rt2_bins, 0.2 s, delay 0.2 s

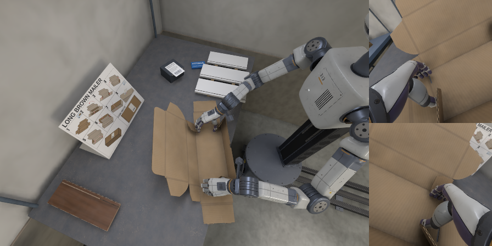R 611 -13 19, 4 26 -96, 100 -5 3, 73, tips 16 5 125, 21 91 125, 5 94 124, -12 95 121, -28 94 107. L 622 283 37, -2 -26 -96, -100 5 0, 70, tips 13 -4 124, 21 -89 125, 4 -89 125, -12 -90 122, -28 -92 108. Base. Camera 779 490 982, -4 -50 -86, -100 9 0

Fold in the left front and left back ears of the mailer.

0 128 128 128 128 128 128 58 128 128 128 128 128 128 128 128 128 128 128 128 128 128 128 137 149 128 128 128 128 72 128 128 128 128 128 128 128 128 128 128 128 128 128 128 128 128 128 128
